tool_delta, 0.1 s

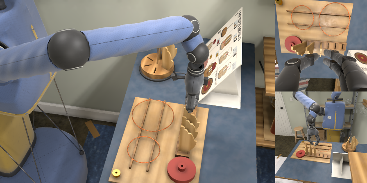R 198 1155 1059, 0 100 0, 22 0 98, 13, tips 0 -19 177, 15 17 178, -15 17 178. Base. Camera 1353, -1 71 70, 100 1 0

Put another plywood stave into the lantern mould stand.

R498503528500500500500t500500500i500499500m500499500 B500500500
